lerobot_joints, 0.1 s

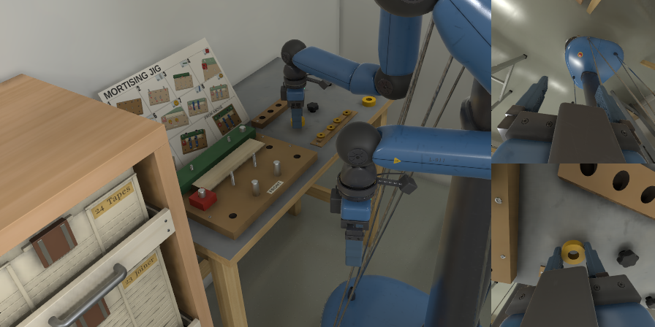R joints 31 -8 105 0 -96 -37, 340 -375 832, 0 0 -100, 9 -100 0, 43. L joints 0 -51 145 0 -94 0, 139 216 925, 0 0 -100, 0 -100 0, 94. Torso joints 756. Base. Camera 126 881 1596, 25 -77 -58, -97 -23 -11
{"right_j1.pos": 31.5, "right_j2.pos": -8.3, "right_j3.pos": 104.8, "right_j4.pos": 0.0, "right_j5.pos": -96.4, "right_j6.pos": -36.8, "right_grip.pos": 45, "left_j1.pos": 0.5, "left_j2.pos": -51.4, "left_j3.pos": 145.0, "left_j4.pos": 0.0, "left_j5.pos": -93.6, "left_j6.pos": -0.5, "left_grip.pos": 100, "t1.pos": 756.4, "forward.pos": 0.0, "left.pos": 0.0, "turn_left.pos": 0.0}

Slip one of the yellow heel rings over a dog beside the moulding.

{"right_j1.pos": 26.3, "right_j2.pos": -9.8, "right_j3.pos": 109.4, "right_j4.pos": 0.0, "right_j5.pos": -99.6, "right_j6.pos": -31.6, "right_grip.pos": 35, "left_j1.pos": 0.8, "left_j2.pos": -51.4, "left_j3.pos": 145.0, "left_j4.pos": 0.0, "left_j5.pos": -93.6, "left_j6.pos": -0.8, "left_grip.pos": 100, "t1.pos": 756.4, "forward.pos": 0.0, "left.pos": -0.1, "turn_left.pos": 0.0}
